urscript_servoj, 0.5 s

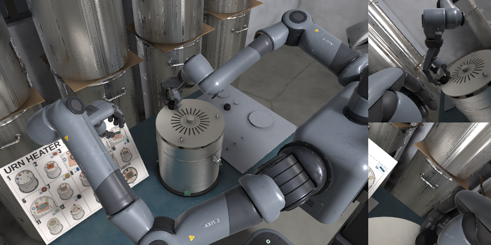R joints 100 31 -89 100 63 -77 97, 572 113 284, -1 -1 -100, 100 -1 -1, 27, tips 16 25 124, 26 69 124, 6 68 124, -14 43 56. L joints 25 62 17 92 115 -99 -48, 523 367 373, 10 -33 -94, -26 90 -35, 20, tips 17 -29 123, 25 -65 125, 6 -65 124, -14 -66 121. Torso joints 632. Base. Camera -51 625 991, 52 -48 -70, -67 -74 0
servoj([1.7405, 0.5324, -1.5467, 1.7502, 1.1049, -1.3376, 1.6947]) # right
rq_move(182) # right
set_thumb([0.016, 0.025, 0.124]) # right
set_index([0.026, 0.069, 0.124]) # right
set_middle([0.006, 0.068, 0.124]) # right
set_ring([-0.014, 0.043, 0.056]) # right
servoj([0.4336, 1.0883, 0.2931, 1.6120, 2.0068, -1.7216, -0.8392]) # left
rq_move(203) # left
set_thumb([0.017, -0.029, 0.123]) # left
set_index([0.025, -0.065, 0.125]) # left
set_middle([0.006, -0.065, 0.124]) # left
set_ring([-0.014, -0.066, 0.121]) # left
set_torso([0.632])
set_base([0.000, 0.000, 0.0000])

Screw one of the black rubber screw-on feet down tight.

servoj([1.6726, 0.7099, -1.5014, 1.7512, 1.4489, -0.7809, 0.5053]) # right
rq_move(162) # right
set_thumb([0.016, 0.021, 0.124]) # right
set_index([0.026, 0.071, 0.125]) # right
set_middle([0.006, 0.072, 0.124]) # right
set_ring([-0.014, 0.041, 0.059]) # right
servoj([0.4331, 1.0876, 0.2927, 1.6098, 2.0060, -1.7220, -0.8417]) # left
rq_move(202) # left
set_thumb([0.017, -0.028, 0.124]) # left
set_ring([-0.015, -0.065, 0.121]) # left
set_base([0.000, 0.000, 0.0006])
